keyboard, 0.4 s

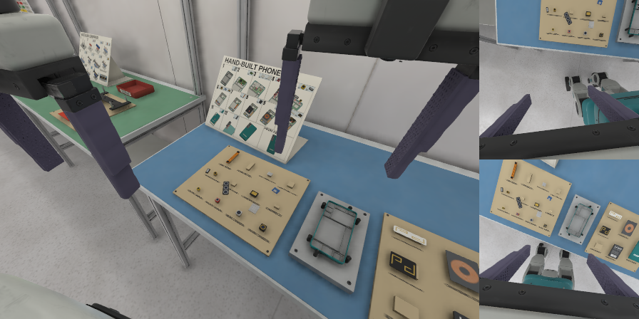R 123 161 193, 0 100 0, 94 0 -34, 128. L -202 181 178, 0 100 0, 94 0 -34, 128. Base. Head 20 42. Camera 470, 0 67 74, 100 0 0

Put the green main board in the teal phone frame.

B 0 0 -11.4
